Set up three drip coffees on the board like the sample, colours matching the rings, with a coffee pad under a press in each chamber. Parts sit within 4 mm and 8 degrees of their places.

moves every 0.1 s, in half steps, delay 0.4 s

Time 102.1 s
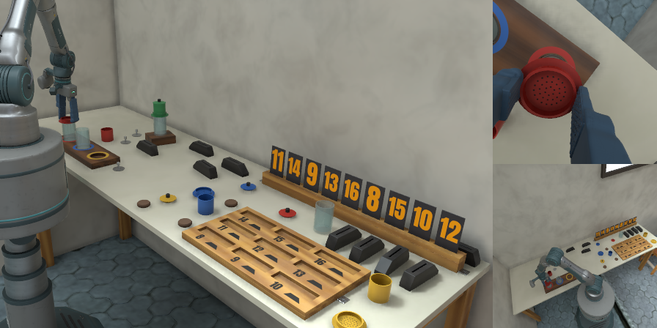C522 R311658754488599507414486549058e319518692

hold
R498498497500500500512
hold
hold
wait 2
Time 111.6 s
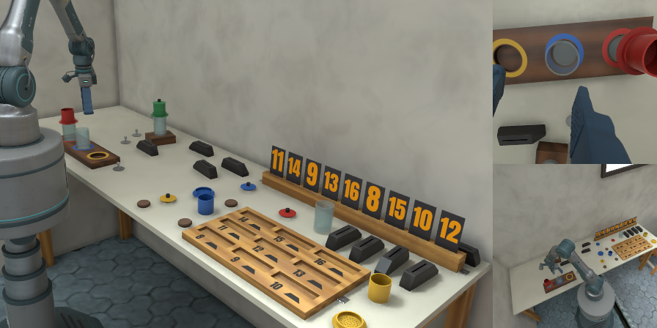C522 R345644734499600503465497594074e331506675

R587514429
R586516431501500498500
R586516431
R586516431500500500500
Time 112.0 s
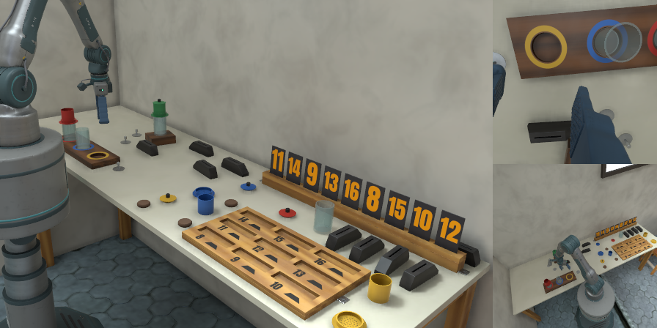C522 R364648720498600505465495594074e341505670

R587516429502500501500
R589516430
R588516432501500498500
R588518432501500498500
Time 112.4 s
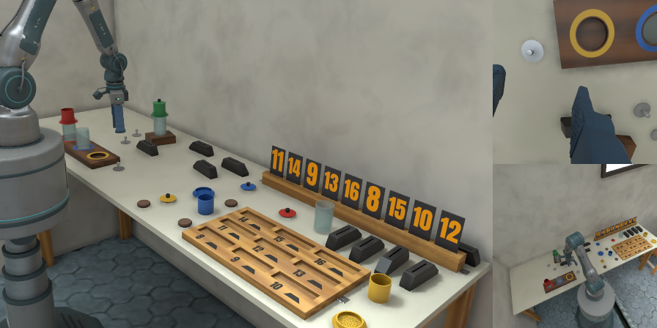C522 R382652706498600506465494594074e352505664

R588518431
R588516431501500498500
R587516433
R585516433500502500500
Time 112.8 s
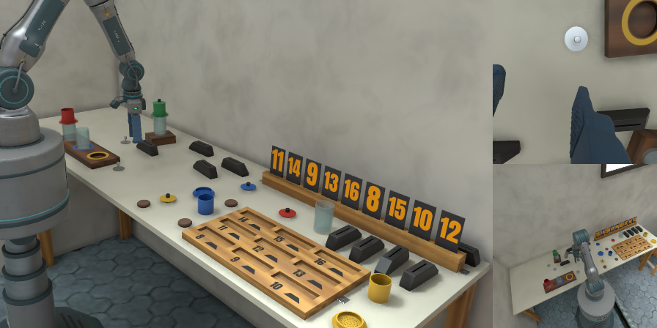C522 R401656691497600507465492593074e364508658

R587516433502500501500
R587516431
R587518433501500498500
R585516432
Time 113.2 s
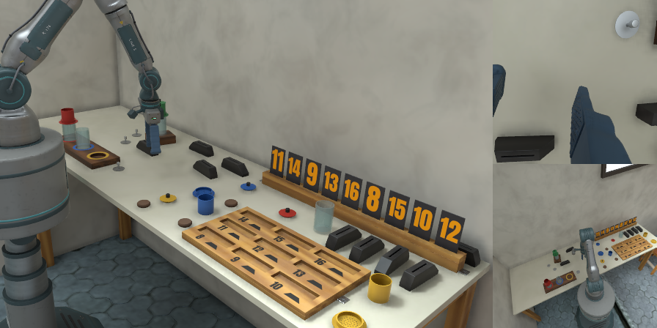C522 R419659677497600509465491593074e376512651

R584516434501500498500
R586516434
R586518434502500501500
R581520437
